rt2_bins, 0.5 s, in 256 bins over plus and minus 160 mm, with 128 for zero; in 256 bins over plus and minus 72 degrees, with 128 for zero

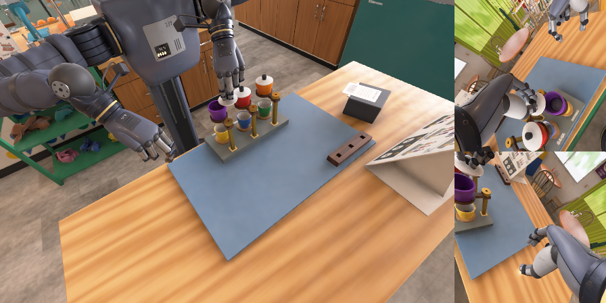R 470 -240 195, 0 0 -100, 87 50 0, 50, tips 15 14 125, 24 79 126, 6 79 125, -10 40 66, -21 39 60. L 439 9 227, 4 1 -100, -87 50 -3, 6, tips 16 -34 124, 24 -55 126, 6 -56 125, -10 -42 56, -22 -42 51. Base. Camera 860 -269 589, -54 32 -78, 61 78 -10

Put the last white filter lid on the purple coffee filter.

0 128 128 128 128 128 128 123 128 128 128 128 128 128 128 128 128 128 128 128 128 128 128 109 109 120 128 127 128 255 128 128 128 128 128 128 128 128 128 128 128 128 128 128 128 128 128 128
